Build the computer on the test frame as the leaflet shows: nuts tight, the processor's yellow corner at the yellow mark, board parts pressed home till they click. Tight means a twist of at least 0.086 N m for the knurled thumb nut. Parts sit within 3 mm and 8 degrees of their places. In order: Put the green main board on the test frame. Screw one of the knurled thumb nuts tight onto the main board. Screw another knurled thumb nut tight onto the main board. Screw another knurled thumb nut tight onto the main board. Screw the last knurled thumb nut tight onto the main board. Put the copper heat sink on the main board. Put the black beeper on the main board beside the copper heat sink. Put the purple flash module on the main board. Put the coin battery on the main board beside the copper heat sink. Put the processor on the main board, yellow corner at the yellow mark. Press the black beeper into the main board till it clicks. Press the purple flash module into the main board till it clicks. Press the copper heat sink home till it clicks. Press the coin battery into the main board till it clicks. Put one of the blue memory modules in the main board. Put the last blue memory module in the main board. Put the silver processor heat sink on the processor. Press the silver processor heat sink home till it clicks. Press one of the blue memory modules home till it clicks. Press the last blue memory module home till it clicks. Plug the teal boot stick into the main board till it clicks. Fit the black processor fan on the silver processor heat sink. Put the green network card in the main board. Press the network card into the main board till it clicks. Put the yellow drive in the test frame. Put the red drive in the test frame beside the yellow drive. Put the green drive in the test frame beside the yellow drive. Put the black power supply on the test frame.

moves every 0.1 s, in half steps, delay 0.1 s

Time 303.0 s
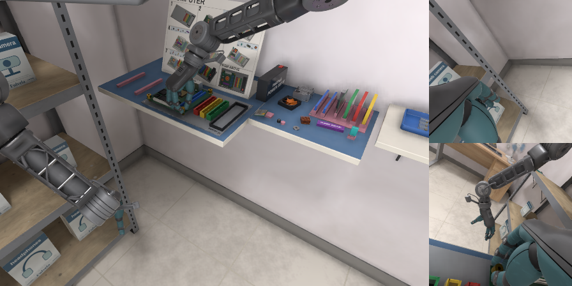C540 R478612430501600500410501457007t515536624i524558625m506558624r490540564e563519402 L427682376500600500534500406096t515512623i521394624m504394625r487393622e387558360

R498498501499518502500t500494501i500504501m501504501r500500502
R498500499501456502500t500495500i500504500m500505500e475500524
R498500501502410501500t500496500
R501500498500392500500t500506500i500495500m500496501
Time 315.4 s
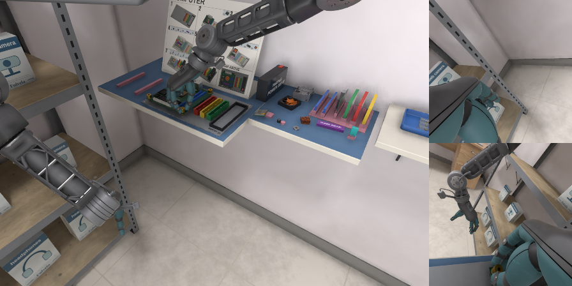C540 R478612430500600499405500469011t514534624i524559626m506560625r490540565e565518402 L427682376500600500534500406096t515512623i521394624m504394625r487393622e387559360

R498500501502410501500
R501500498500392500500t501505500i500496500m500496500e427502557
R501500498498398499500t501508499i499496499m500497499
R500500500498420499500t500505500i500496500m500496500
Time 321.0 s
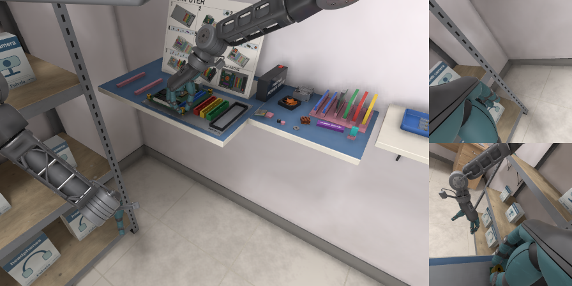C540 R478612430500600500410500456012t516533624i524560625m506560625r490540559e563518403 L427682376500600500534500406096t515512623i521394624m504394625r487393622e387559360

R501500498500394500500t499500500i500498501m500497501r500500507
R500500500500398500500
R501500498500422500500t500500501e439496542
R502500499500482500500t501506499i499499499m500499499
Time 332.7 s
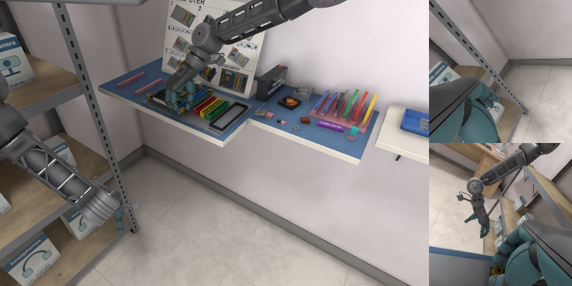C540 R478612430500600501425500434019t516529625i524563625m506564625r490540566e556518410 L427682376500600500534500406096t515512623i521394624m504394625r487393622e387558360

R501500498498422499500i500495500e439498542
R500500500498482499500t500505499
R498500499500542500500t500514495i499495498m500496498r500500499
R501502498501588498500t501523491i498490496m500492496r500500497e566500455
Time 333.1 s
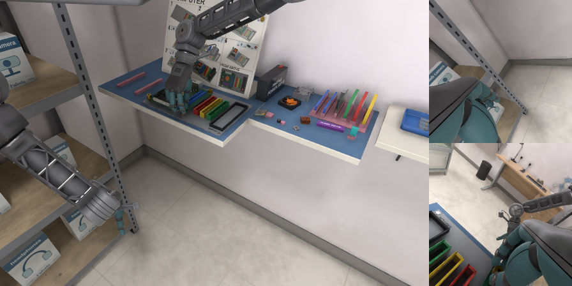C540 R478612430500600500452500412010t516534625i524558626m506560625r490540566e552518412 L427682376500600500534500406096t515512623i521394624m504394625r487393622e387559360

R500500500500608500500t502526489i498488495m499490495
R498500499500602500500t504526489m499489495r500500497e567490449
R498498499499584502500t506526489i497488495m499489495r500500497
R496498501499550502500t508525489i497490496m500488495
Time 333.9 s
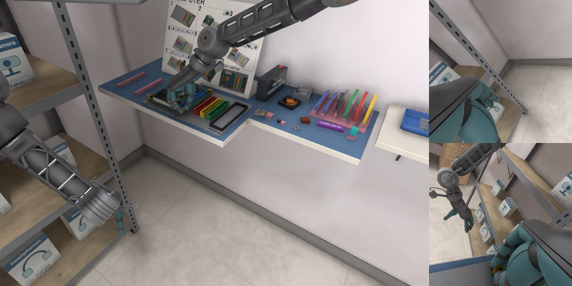C540 R478612429500600499402500478005t511537624i524555624m506559624r490541559e567516401 L427682376500600500534500406096t515512623i521394624m504394625r487393622e387558360

R497498503500496500500t503506499i500498500m500497499r500499501
R498498501500488500500t500499500i500501500m500501500
R498500501502474501500t500497500i500503500m500503500
R498500501502460501500t500496500i500505500m500505500
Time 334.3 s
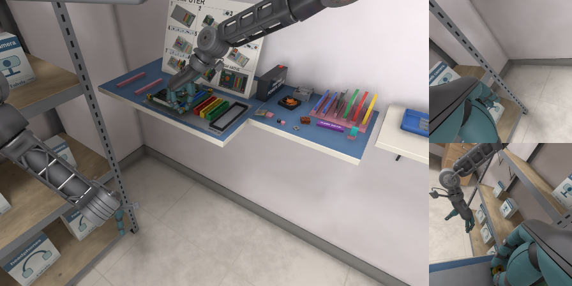C540 R478612429500600499404500473008t510535624i524556625m506560625r490540559e565517402 L427682376500600500534500406096t515512623i521394624m504394625r487393622e387558360

R498500499500440500500t503495499i500507500m500506500r500500503
R500500500500426500500t504495500i500506501m500502501r500500505e451502543
R500500500500418500500t504497501r500500505
R502500501501418498500t502504501i500497501m500496501r500500504
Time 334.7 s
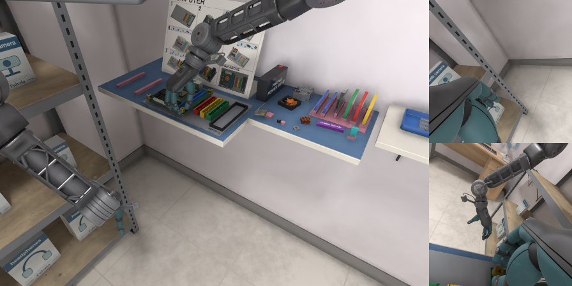C540 R478612429499600500425499434020t513529624i524563625m506565625r490540563e557518409 L427682376500600500534500406096t515512623i521394624m504394625r487393622e387558360

R501500498501428498500i500495500m500495500
R501500498500446500500t501507500i500494500m500495500e455496530
R501500498498488499500t500502499i500499499m500499499
R500500500498532499500t501510496i499496498m500497498r500500499
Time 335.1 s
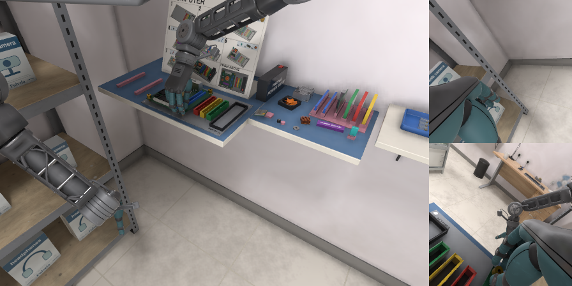C540 R478612429499600500462500408012t515532625i524558626m506560625r490540566e549517415 L427682376500600500534500406096t515512623i521394624m504394625r487393622e387558360

R501502498500564500500t502521492i498492497m500492496r500500497
R501500498500578500500t504532486i497486495m499487494e560498462
R498500499500582500500t504531486i498486495m499487494r500500497
R498500501500582500500t503523490i499491496m499490495
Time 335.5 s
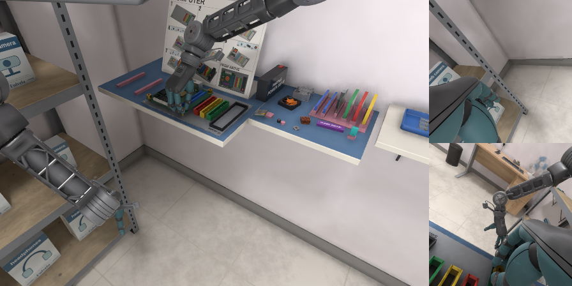C540 R478612429500600500425500434006t515536623i523555624m506559624r490540563e559517407 L427682376500600500534500406096t515512623i521394624m504394625r487393622e387558360

R497498503500574500500t501507497i500499499m500496498r500500501
R496498501499556502500t501497500i499503500m501501500
R496498501501512502500t502495501i499505501m501503500e507494498
R498500501502468501500
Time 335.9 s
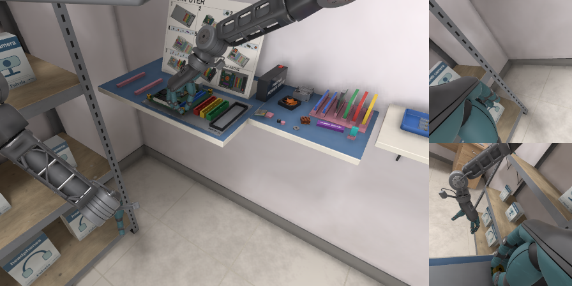C540 R478612429500600499403499474009t512534623i524556624m506560624r490540563e566517402 L427682376500600500534500406096t515512623i521394624m504394625r487393622e387558360

R499500502500436500500t502499500i500502500
R501502498500422500500
R501500498500418500500i500502500r500500501
R501500498501420498500t500503501i500498501m499497501r500500503e438498546
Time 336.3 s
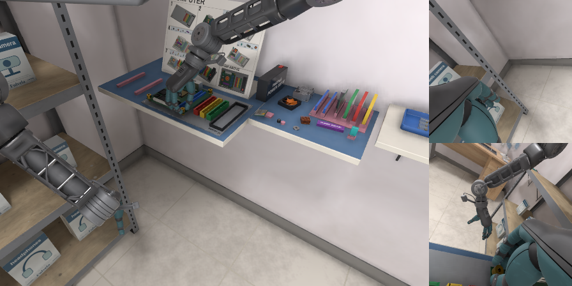C540 R478612429499600500425500434014t515532624i523559624m507562624r490540563e557518409 L427682376500600500534500406096t515512623i521394624m504394625r487393622e387558360

R500500500501428498500t500498501i500498501
R500500500500444500500m500496501
R501500498498488499500t500504499m500499500
R502500501499532498500t501518495i499494498m500494497r500501498
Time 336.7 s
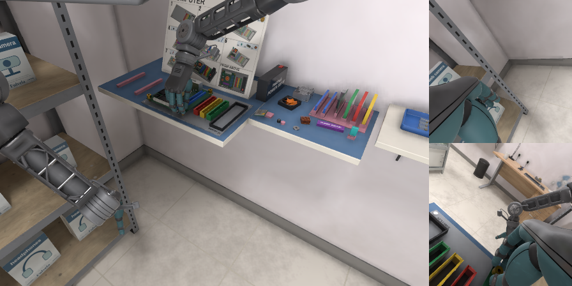C540 R478612429499600500462500408013t515530625i523558625m506559626r490540566e549518414 L427682376500600500534500406096t515512623i521394624m504394625r487393622e387558360

R502500501501564498500t503530489i498488495m499489494r500500497e546498473
R501500498500578500500t505534484i497485493m499486492
R498500499499582502500t505531485r500500497
R496500501499582502500t503524490i498492497m500487494r500500497e554494458
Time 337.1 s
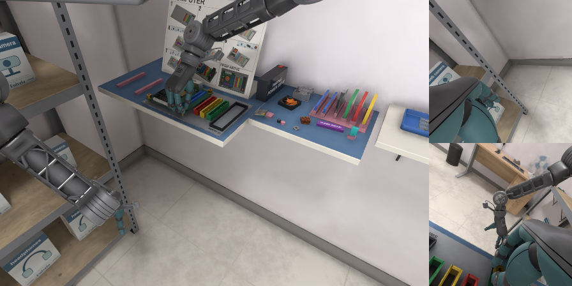C540 R478612429500600499425500434004t515537623i522553623m506560625r490540564e559518407 L427682376500600500534500406096t515512623i521394624m504394625r487393622e387558360

R495498503502572501500i499494498m499484493
R495498505502560501500t506527488i499493497m499482491r500500497
R494498507501536502500t508529487m499480490
Rt508526488i499495498m500482491r500501497
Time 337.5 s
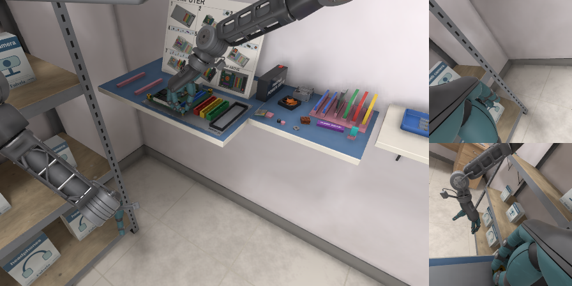C540 R478612429500600499403500476003t511537623i523550623m506560625r490540560e567516401 L427682376500600500534500406096t515512623i521394624m504394625r487393622e387558360

Rt509524490i499498499m498485493r500501497
Rt509522491i500501500m494485493
Rt507515495i500502501m497489495
R495498505500496500500t502505499i500499500m500496499r500500501
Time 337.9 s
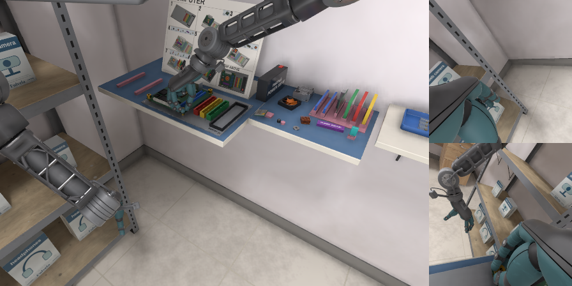C540 R478612429499600499402499478003t511537623i523550623m507561626r490541557e567516401 L427682376500600500534500406096t515512623i521394624m504394625r487393622e387558360

R495498505500488500500t499498500i500500499m504501500
R495500505502476501500t499497500i500502500m503503500
R497500505502460499500t500496499i500505500m503505499
R497500505502440499500t503495500i501511502m499505499r500499504e462502535
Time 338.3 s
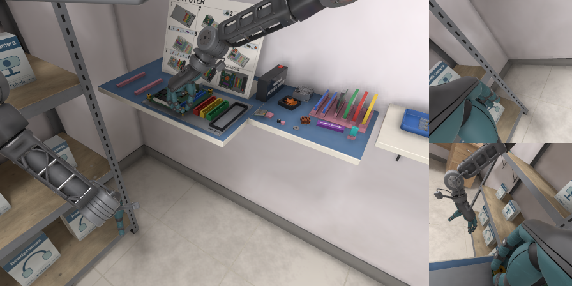C540 R478612429499600500406499467008t510534624i523550622m510563626r490541558e564517403 L427682376500600500534500406096t515512623i521394624m504394625r487393622e387558360

R497498505500424500500t504496501i501514503m498503500r500499506
R497498503500416500500i500514503m497499500r500499506
R500500500500416500500t502505501i500502502m497494500r500500505
R501500498500426500500e444496539
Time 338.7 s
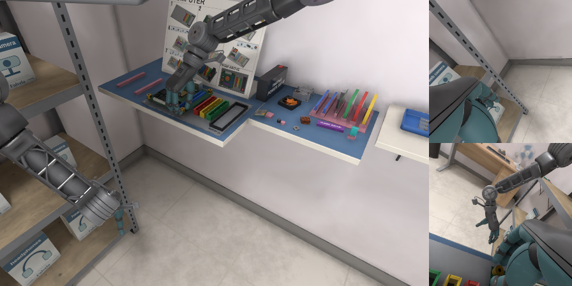C540 R478612429500600500436500424021t514530624i524565625m508566625r490540564e554518411 L427682376500600500534500406096t515512623i521394624m504394625r487393622e387558360

R500500500500446500500t501506500i500495500m499495500
R500500500498488499500t501501499i500493499m500495500
R499500498499532498500t500505498i500497499m500499499
R501500498501562498500t501515495i499494498m500496498r500500498e547498471
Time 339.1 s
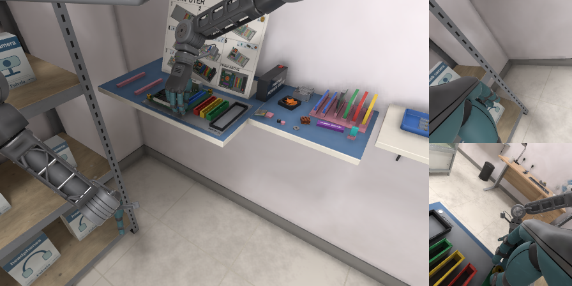C540 R478612429500600500456499410011t515533625i524559625m506559625r490540566e550518413 L427682376500600500534500406096t515512623i521394624m504394625r487393622e387558360

R500500500500576500500t503526490i498491496m499492495r500500497
R501500498499584502500t505534484i497486494m499487493
R498500499499584502500t504525490i498490496m499489495e556494459
R496498501500574500500t500507498i500498500m500496499r500500501
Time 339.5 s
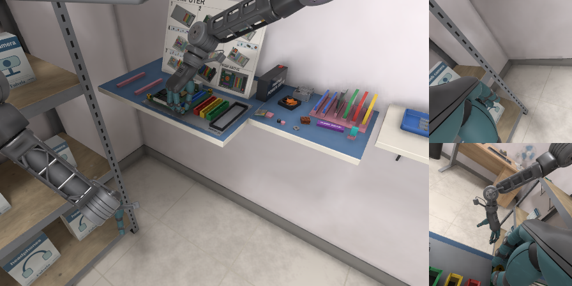C540 R478612429500600500416500446005t515537623i523555624m506560624r490540563e562517405 L427682376500600500534500406096t515512623i521394624m504394625r487393622e387558360

R495498503500554500500t500497501i501504501m501500500r500500502
R496498501501512502500t501495500i500506500m501503500
R498500499501468502500i500505500
R500502500500438500500
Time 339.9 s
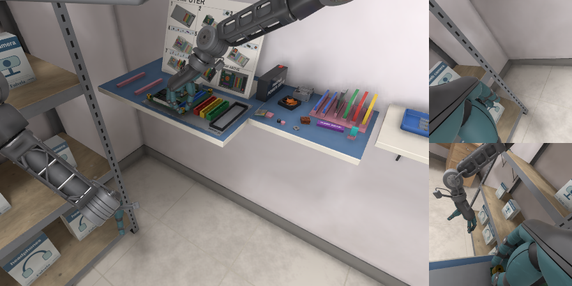C540 R478612429499600500405499468012t513533624i524559624m506561624r490540565e564517403 L427682376500600500534500406096t515512623i521394624m504394625r487393622e387558360

R500500500501424498500e449504543
R500500500500418500500t501499500
R500500500500418500500t501503501i500498501m500497501r500500501
R501500498500428500500t501498501e442496540
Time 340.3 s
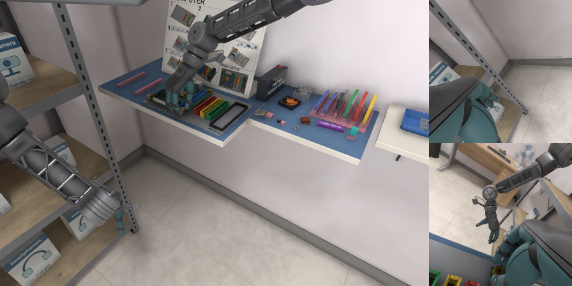C540 R478612429499600500435500424015t515532624i524561624m506562624r490540565e554518411 L427682376500600500534500406096t515512623i521394624m504394625r487393622e387559360

R501500498501444498500i500497501m500496501
R500500500501488498500t500504499i500499500m500499500
R500500500498532499500t501516495i499494498m500494497r500500498
R502500499498564499500t503528490i498489495m499489494r500500497
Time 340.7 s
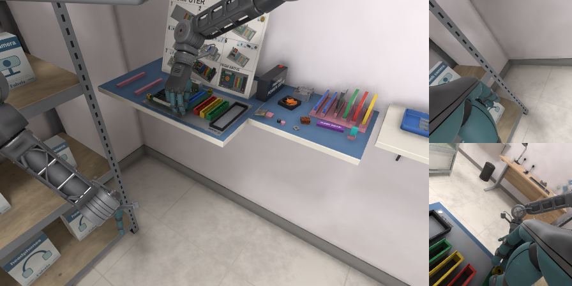C540 R478612429500600500456500410012t515532624i524559625m506559625r490540566e550517414 L427682376499600500534500406096t515512623i521394624m504394625r487393622e387558360

R501500498500578500500t505534485i497486494m499486493
R499500498500584500500m499486493r500500497e561494458
R498500499500582500500m499485492r500500497
R497498503499574502500i499491496m499483491
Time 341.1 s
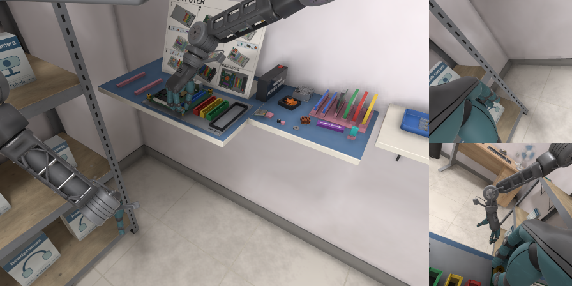C540 R478612429501600499416500446005t514537624i522553623m507559625r490540562e562517405 L427682376500600500534500406096t515512623i521394624m504394625r487393622e387558360

R497498505501560502500t506530486i499492497r500500497
R497498505501536502500i499493497m498481490
Rt508529486i498494497r500501497
Rt508526489i499495498m494485493
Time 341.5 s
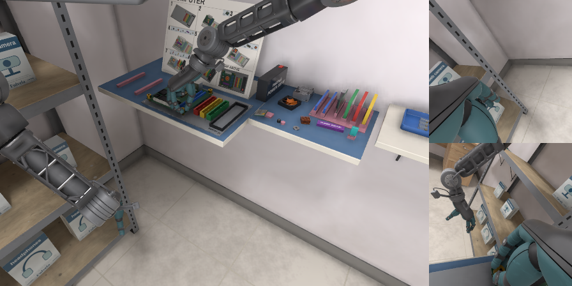C540 R478612429499600499402499478005t512536624i523553623m511560625r490540559e567516401 L427682376500600500534500406096t515512623i521394624m504394625r487393622e387558360

Rt508524490i499497498m494486493r500501498
Rt506517494i499498499m496488495
Rt502506499i499499500m502496499r500500501
Rt499498500i499499499m505502500
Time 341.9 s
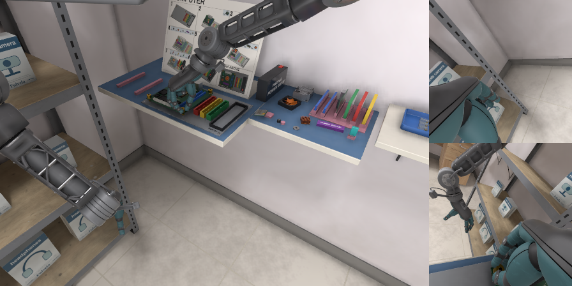C540 R478612429499600500402499478006t513537624i523555624m506559625r490542557e567516401 L427682376500600500534500406096t515512623i521394624m504394625r487393622e387558360

R498500501501500498500t499497500i500501499m504504500
Rt499497499i500502499m503505500
Ri500502500
Rm501501500
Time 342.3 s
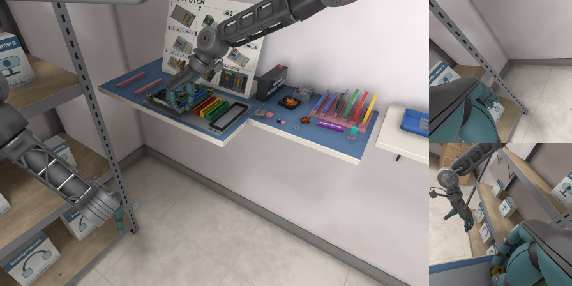C540 R478612429500600500402500478013t512533624i523557623m511564625r490541558e567516401 L427682376500600500534500406096t515512623i521394624m504394625r487393622e387558360

Rt500499500
R502498501
R502490501
R500480500e507484506
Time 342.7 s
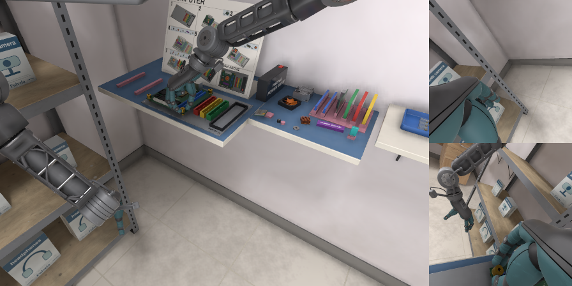C540 R478611429500600500402500478015t512532623i523558624m512565625r490541558e567516401 L427682376500600500534500406096t515512623i521394624m504394625r487393622e387558360

R499470502
R500468500t501499501i500501501m498499500r500499503
R500478500t502499501i500503501r500499505
Ri500504501m497499500r500499506
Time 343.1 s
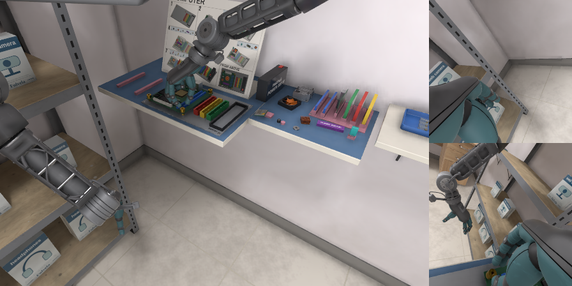C540 R478606429500600500402500478016t513531624i523559624m510564625r490541561e569512402 L427682376500600500534500406096t515512623i521394624m504394625r487393622e387558360

Rt502500500m497499500r500500505
Rm497499500r500500503
R502500499t501494500i500507500m498505500
R511492499500506500500t501490500i500510500m499509500
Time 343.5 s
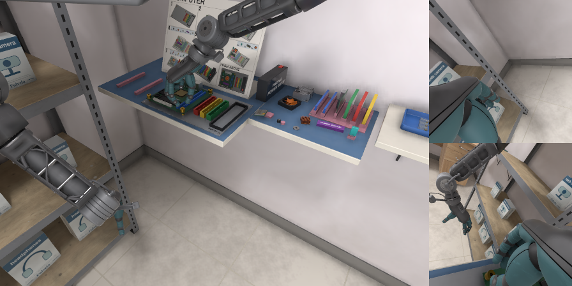C540 R478606429500600500402500478019t515530624i523563625m507564625r490540565e569512402 L427682376500600500534500406096t515512623i521394624m504394625r487393622e387558360

R523486498500514500500
R549482496500526500500t500495500m500505500
R570484494500538500500
R589490492500548500500
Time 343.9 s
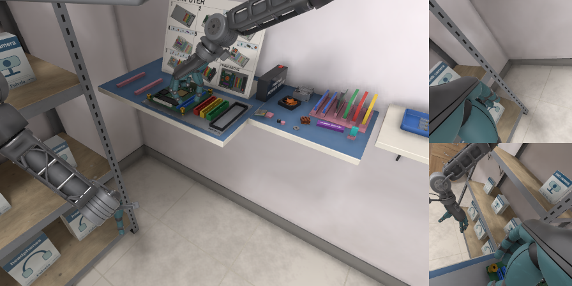C540 R487602429500600500400500496036t515521624i523572625m506572625r490540566e577508394 L427682376500600500534500406096t515512623i521394624m504394625r487393622e387558360

R600498491500554500500e561464417
R604500490500558500500e554464413
R605500493500558500500e546466411
R606502491500558500500e538468411
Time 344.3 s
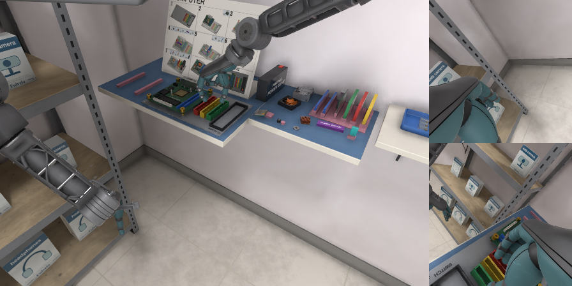C540 R508602427500600500407500536036t515521624i523572625m506572625r490540566e588501376 L427682376500600500534500406096t515512623i521394624m504394625r487393622e387558360

R604502490500558500500
R604500490500558500500
R603500492500558500500
R605500493500558500500
